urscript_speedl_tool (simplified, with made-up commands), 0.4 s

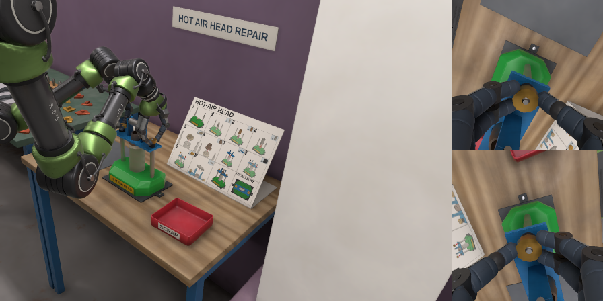R -187 502 997, -1 100 -1, -73 -2 -68, 18, tips 0 -18 144, 12 17 146, -12 16 146. L -312 502 1091, 0 100 -1, 31 1 95, 19, tips 0 18 145, 12 -17 145, -12 -19 146. Base. Camera 706, 5 46 89, 99 -10 0

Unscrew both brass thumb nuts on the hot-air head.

right: speedl(in_tool([0.002, 0.001, -0.001, 0.00, 0.01, 0.32]), a=5)
right: rq_move(204)
right: set_thumb([0.000, -0.045, 0.014])
right: set_index([0.000, 0.038, 0.010])
right: set_middle([0.000, 0.037, 0.010])
left: speedl(in_tool([-0.002, 0.000, 0.000, 0.00, -0.01, 0.30]), a=5)
left: rq_move(198)
left: set_thumb([0.000, 0.043, 0.014])
left: set_index([0.000, -0.033, 0.009])
left: set_middle([0.000, -0.033, 0.010])
set_base([0.000, 0.000, 0.000])
